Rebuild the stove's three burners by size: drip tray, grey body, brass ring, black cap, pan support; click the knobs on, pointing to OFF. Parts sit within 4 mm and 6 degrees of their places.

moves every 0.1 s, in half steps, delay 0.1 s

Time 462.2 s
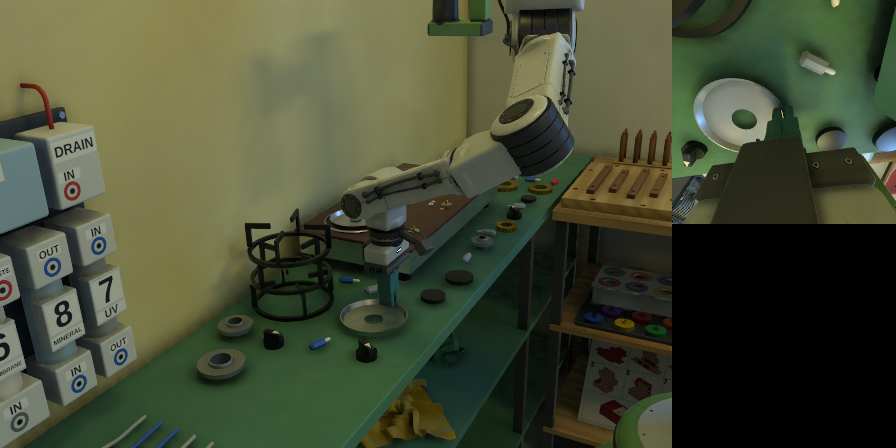C521 R517661551500600500553500585004e568567497

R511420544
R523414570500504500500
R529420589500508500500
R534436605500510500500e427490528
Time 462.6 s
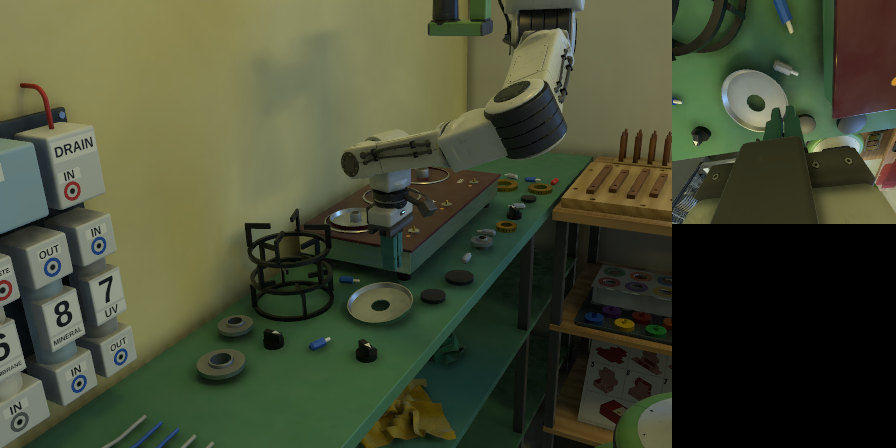C521 R520644563499600500555500584005e565560496

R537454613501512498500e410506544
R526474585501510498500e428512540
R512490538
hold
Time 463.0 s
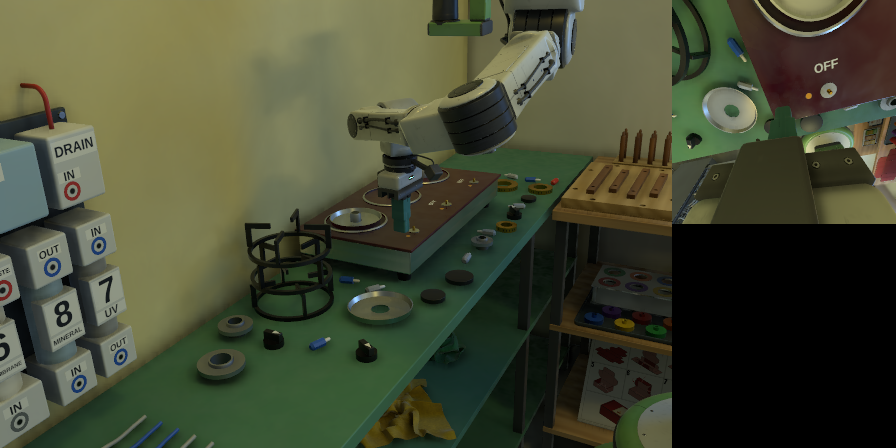C521 R526636581500600500560500580000e549560504

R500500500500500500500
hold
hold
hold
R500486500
